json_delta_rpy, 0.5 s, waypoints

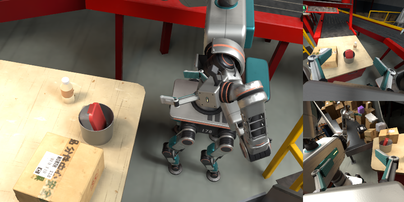R 389 -55 1213, -40 88 -25, 92 39 -11, 144. L 256 576 1277, 84 -33 -42, -40 -91 -10, 144. Camera 270 1366 2142, 4 -63 -77, -98 -16 8

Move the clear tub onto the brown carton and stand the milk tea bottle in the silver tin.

{"left": {"position": {"x": 20.2, "y": -4.5, "z": -15.8}, "rotation": {"roll": 0.6, "pitch": 3.3, "yaw": 1.6}}}
